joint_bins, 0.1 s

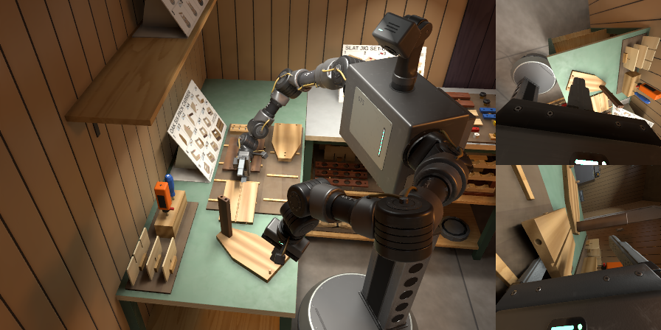R joints 24 60 -72 76 2 51 -48, 452 -341 79, 39 90 -21, 8 19 98, 110. L joints 116 41 -122 122 -52 1 30, 499 223 310, 20 -23 -95, 63 -72 31, 0. Torso joints 909. Base. Camera 745 919 1264, -19 -74 -65, -96 27 -3

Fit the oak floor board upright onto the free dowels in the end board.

128 128 128 128 128 128 128 162 128 128 128 128 128 128 128 0 128 128 128 128
